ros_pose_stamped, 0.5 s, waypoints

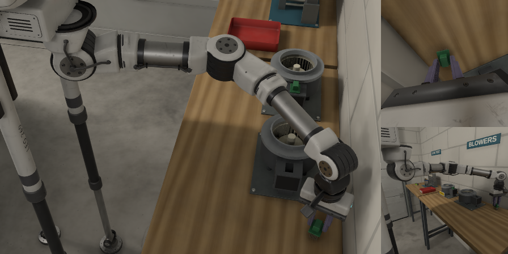R 872 -150 48, 0 0 -100, -95 31 0, 27. Base. Camera 717 -874 1035, -16 70 -70, 98 21 -1
pose: {position: {x: 0.8721, y: -0.1505, z: 0.0484}, orientation: {x: -0.586, y: 0.810, z: 0.001, w: 0.002}}
gripper: {position: 0.0268}
base: {forward: 0.0000, left: 0.0000, turn_left: 0.000}

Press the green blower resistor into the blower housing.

pose: {position: {x: 0.8712, y: -0.1494, z: 0.0556}, orientation: {x: -0.582, y: 0.813, z: 0.001, w: 0.002}}
gripper: {position: 0.0000}
base: {forward: 0.0002, left: -0.0006, turn_left: 0.000}
